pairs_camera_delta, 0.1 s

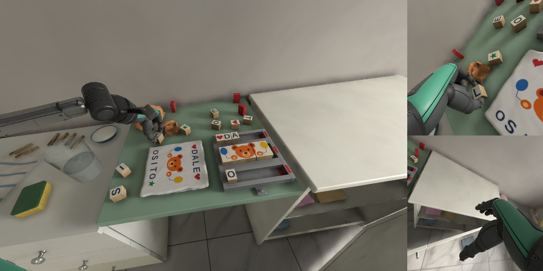R 456 0 45, 7 72 70, 24 -69 68, 96, tips 15 -12 123, 21 106 124, 4 106 125, -13 107 122, -28 104 102. L -160 -2 518, 7 71 70, -29 69 -67, 15, tips 15 -25 124, 15 -67 126, 7 -44 74, -10 -41 66, -22 -39 59. Base. Head 15 28. Camera 376, -7 -72 -70

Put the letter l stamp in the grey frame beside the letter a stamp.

L: position x=-1 y=+0 z=+0 grip=-15 thumb thumb_x=+0 thumb_y=-4 thumb_z=-1 index index_x=+1 index_y=+5 index_z=-1 middle middle_x=+0 middle_y=+0 middle_z=+0 ring ring_x=+0 ring_y=+0 ring_z=-1 little little_x=+0 little_y=+0 little_z=+0 | base forward=+0 left=+0 turn_left=+0.0
